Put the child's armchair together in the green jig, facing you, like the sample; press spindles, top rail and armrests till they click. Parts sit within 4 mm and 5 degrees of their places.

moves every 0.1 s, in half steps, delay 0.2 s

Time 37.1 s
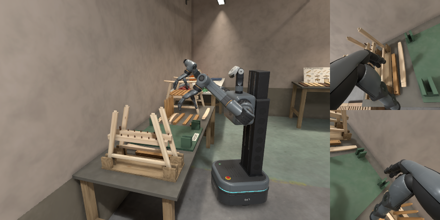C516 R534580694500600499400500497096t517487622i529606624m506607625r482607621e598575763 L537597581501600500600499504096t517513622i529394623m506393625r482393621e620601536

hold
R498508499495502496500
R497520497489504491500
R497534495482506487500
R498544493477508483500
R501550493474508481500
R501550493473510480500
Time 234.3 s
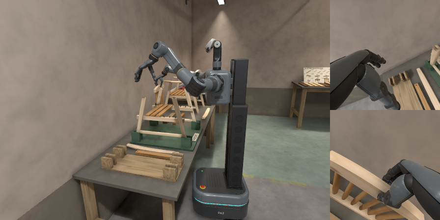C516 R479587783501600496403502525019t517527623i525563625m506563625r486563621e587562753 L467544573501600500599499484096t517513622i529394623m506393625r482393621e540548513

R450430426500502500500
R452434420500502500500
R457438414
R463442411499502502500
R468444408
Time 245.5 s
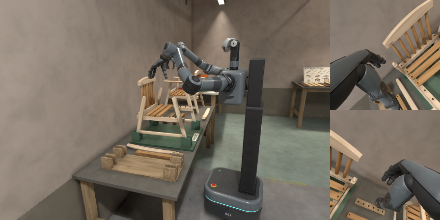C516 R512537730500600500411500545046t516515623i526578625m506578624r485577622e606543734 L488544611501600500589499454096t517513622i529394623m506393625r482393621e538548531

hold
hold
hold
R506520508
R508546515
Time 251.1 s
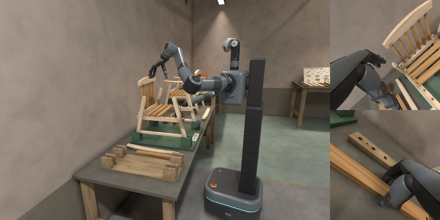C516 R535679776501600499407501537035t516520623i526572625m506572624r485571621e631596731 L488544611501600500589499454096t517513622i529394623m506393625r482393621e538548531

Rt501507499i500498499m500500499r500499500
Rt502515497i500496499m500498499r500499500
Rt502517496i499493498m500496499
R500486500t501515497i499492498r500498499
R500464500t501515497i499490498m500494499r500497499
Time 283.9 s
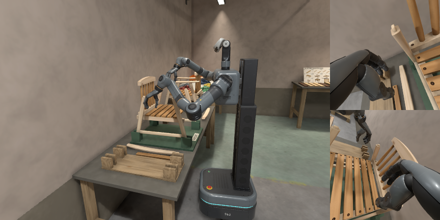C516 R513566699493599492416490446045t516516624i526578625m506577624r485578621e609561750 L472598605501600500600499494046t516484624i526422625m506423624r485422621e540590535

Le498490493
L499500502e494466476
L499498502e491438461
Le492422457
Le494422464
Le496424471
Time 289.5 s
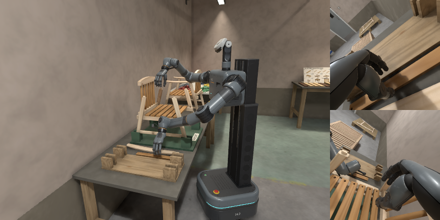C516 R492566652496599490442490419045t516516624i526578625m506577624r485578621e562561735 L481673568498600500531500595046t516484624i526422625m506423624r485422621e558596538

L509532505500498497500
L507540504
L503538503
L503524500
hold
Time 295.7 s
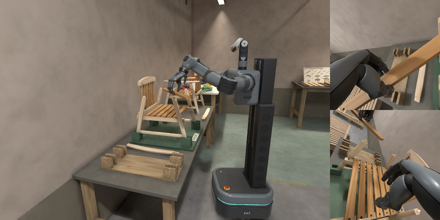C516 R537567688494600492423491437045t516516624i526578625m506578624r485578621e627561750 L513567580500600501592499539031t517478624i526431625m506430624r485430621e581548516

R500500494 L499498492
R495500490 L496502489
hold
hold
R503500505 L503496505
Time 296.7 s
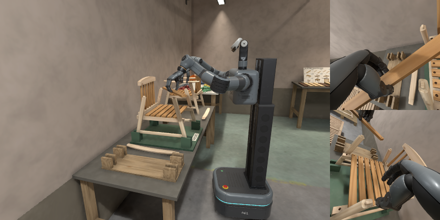C516 R542566696493599492419490442045t516516624i526578625m506577624r485578621e635561752 L512566591500600501594500533031t517478624i526431625m506430624r485430621e575548521

L522508537500510500500
L533514554500514500500
L538518566500518500500e483494520
L540522576500522500500e482488521
L544526581500524500500e475500529
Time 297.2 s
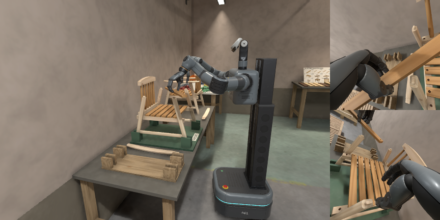C516 R542566696493599492419490442045t516516624i526578625m506577624r485578621e635561752 L516568597500600501596500527031t517478624i526431625m506430624r485430621e573549523

L542530583500524500500e469514539
L538536582500522500500e468516544
L535544579500522500500
L535552577500524500500
L537560568500524500500
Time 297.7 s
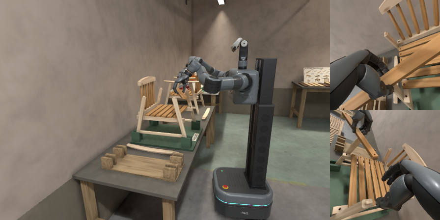C516 R542566696493599492419490442045t516516624i526578625m506577624r485578621e635561752 L527576619500600500600500507031t517478624i526431625m506430624r485430621e566550532

L542564562500524500500
L547566556501524498500t500484496m500503500r500503499
L548566551501524498500
L547568547500522500500
L543566545500520500500
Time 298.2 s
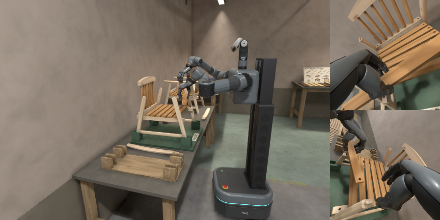C516 R542566696493599492419490442045t516516624i526578625m506577624r485578621e635561752 L538592637500600500599500484031t517478624i526431625m506430624r485430621e560558542

L533556538500518500500
L522544529500514500500
L511524517501508498500
hold
hold
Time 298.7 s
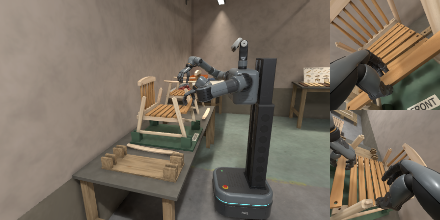C516 R542566696493599492419490442045t516516624i526578625m506577624r485578621e635561752 L548608648500600500594500467031t516478623i526431625m506429625r485431620e559567549

L500498497t503484497m500505498
hold
hold
hold
hold
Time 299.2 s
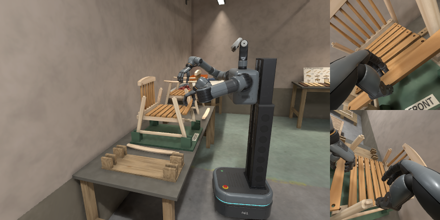C516 R542566696493599492419490442045t516516624i526578625m506577624r485578621e635561752 L549609649501600500594499466031t517478624i526431625m506430625r486432620e559568549

hold
L501502498496500505500
L503504497492500506500
L504504498492500506500
L504506498492500506500
L504506498490500505500
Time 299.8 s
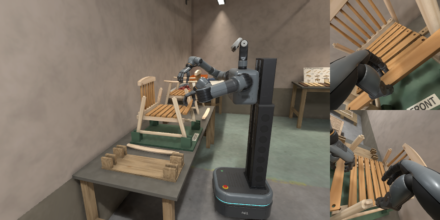C516 R542566696493599492419490442045t516516624i526578625m506577624r485578621e635561752 L549609648498600498594501466031t517478624i526430625m506430625r486433620e559567550

L504504498490498505500
L503502500
L502500501499500502500
hold
hold
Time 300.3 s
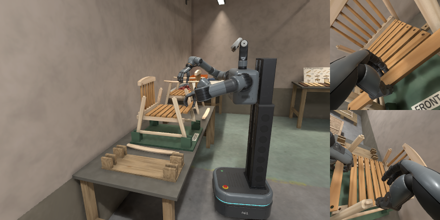C516 R542566696493599492419490442045t516516624i526578625m506577624r485578621e635561752 L550611648494599490594503467031t517478624i526430625m506430625r486433620e558567554

L492506501
L482514506501502498500
L477518509
L475518508
L475520508
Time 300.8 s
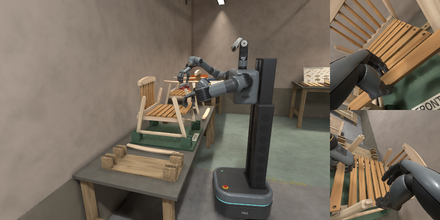C516 R542566696493599492419490442045t516516624i526578625m506577624r485578621e635561752 L547613649494599491594503466031t517478624i526430625m506430625r486433620e558567554

L479522506
L489524504
L496526502
L502518501
Lt502484496m500505498r499500500
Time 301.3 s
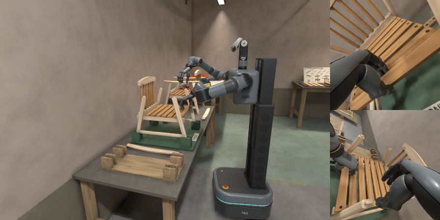C516 R542566696493599492419490442045t516516624i526578625m506577624r485578621e635561752 L542619650494599491594502465031t517478624i526430625m506430625r486433620e558570554

L500500500
hold
Lt501488498i500507499m500503499
Lt500496500i500502500m500501500
Lt500501500i500499500m500499500
Lt500501500r500498500
Lt500501500i500497500m500497500r500497500
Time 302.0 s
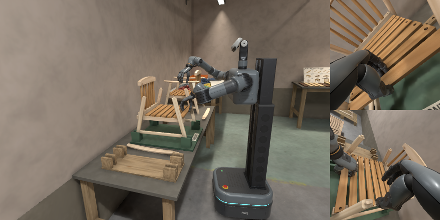C516 R542566696493599492419490442045t516516624i526578625m506577624r485578621e635561752 L543621650494599491594503465032t517478624i526430625m506430625r486433620e558571555

Lt500502500i500496500m500496500r500496500
Lt500505500i501492500m500493500r499494500
Lt500510499i501485499m500486500r499489501
Lt500507499i502483499m500485500r499490501
Li502483499m500485500
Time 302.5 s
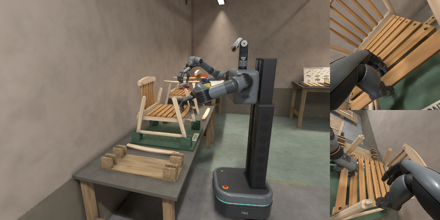C516 R542566696493599492419490442045t516516624i526578625m506577624r485578621e635561752 L543621650494599491594502465037t517482624i526429625m506428624r485429620e558571555

Lt500501500i502484500m500485501r500497500
Li502484500m500486501
Li502484500m500485501
Li502483500m500485501
Li502482500m500484501
Li502482500
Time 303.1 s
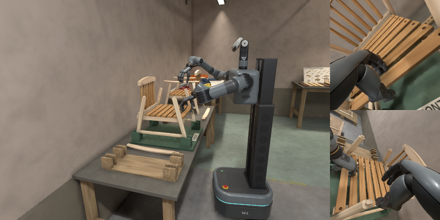C516 R543566696493599492419490442045t516516624i526578625m506577624r485578621e635561752 L544621650495599491594502465051t517489623i526422623m506421623r484418621e558571554

L489502501i502483500m500490501
L490486499i502481500m500498501
L488466498500500500500m500505501
L485454490501504498500i500496500m500511500
L481444476501510498500i499511501m500511500
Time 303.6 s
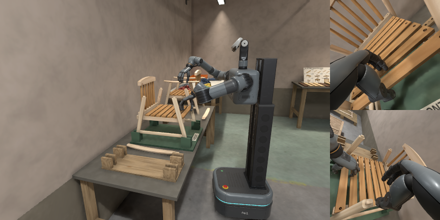C516 R543566696493599492419490442045t516516624i526578625m506577624r485578621e635561752 L543618650494599491594503465064t517489623i527413625m506405625r484418621e558570554

R503498497 L473434461500516497500i499514500e510458445
L465428455501520496500i499510500e516452438
R498500499 L458428454501522496500e522454437
L458430457501522496500e524458444
L464440462503520497500e522462453
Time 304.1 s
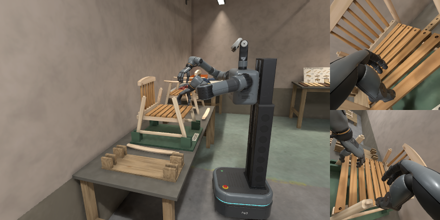C516 R542566696493599492419490442045t516516624i526578625m506577624r485578621e635561752 L536603643495600493589501455056t517489623i527417624m506417625r484418621e560561543

R502500501 L472452471503518497500
L483474483
L494492495
L500500500
hold
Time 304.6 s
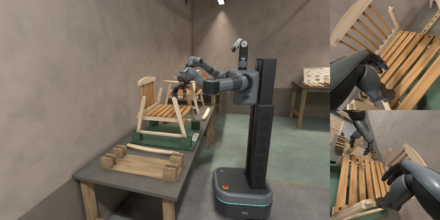C516 R542566696493599492419490442045t516516624i526578625m506577624r485578621e635562752 L528589634497600495581500441055t517489623i527418625m506418625r484418621e565553532

hold
hold
hold
L502502501
hold
hold
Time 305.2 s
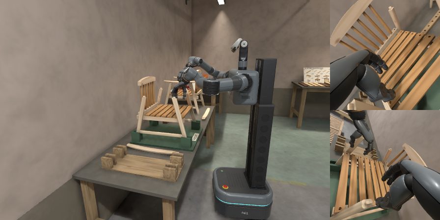C516 R542567696493599492419490442045t516516624i526578625m506577624r485578621e635562752 L528589634497600495581500441055t517489623i527418625m506418625r484418621e565553532

hold
B503500496
B511500484
B522499465
R495502506 L495504503498502499500 B532498448
R495504509 L494504508 B539498438
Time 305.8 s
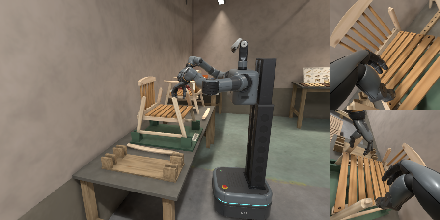C516 R542566698493599492418490443045t516516624i526578625m506577624r485578621e635562752 L527589636496600495580500440055t517489623i527418625m506418625r484418621e562553534

B541498436
B540498437
L504498498 B536498443
B527499457
B517499474
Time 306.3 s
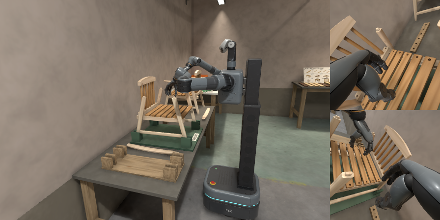C516 R542567727492599494408490463045t516516624i526578625m506577624r485578621e646562759 L513589671496600495564499423055t517489623i527418625m506418625r484418621e526553563

R502498494 L502496494
R502496491
hold
hold
hold
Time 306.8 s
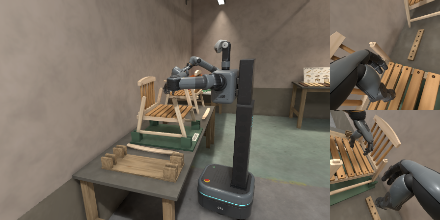C516 R544567738491599494405490471045t516516624i526578625m506577624r485578621e650562761 L510589685496600496557499418055t517489623i527418625m506418625r484418621e513553576

hold
hold
hold
L487502481500508500500
L472508465501516498500
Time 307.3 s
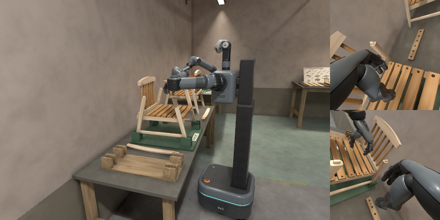C516 R544567738491599494405490471045t516516624i526578625m506577624r485578621e649562761 L510589685496600496557499418055t517489623i527418625m506418625r484418621e513553576

L457514445500524497500
L452516430500528497500
L447520421501532498500
L446522415501534498500
R500500500 L446526409500534497500
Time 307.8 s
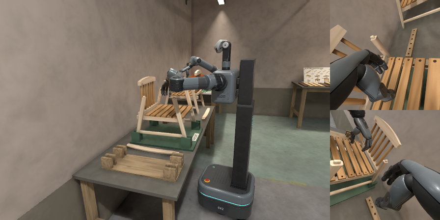C516 R544566738491599494405490471045t516516624i526578625m506577624r485578621e650562761 L502592674496600497543498410055t517489623i527418625m506418625r484418621e518552563

L448528409500532497500
L454528412500530497500
L458530410500530497500
R500500500 L462532408500530497500e528482474
L465534408500528497500e524486478
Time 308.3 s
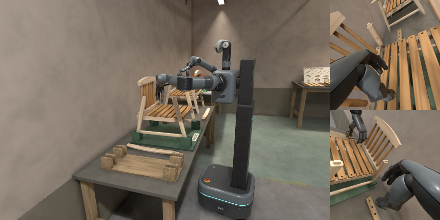C516 R544566738491599494405490471045t516516624i526578625m506577624r485578621e649562761 L488599650498600499514499401055t517489623i527418625m506418625r484418621e529548546

L467534406500528497500
L469536406500528497500
L471540407498526499500
L473548414498524499500
L475560421500522497500
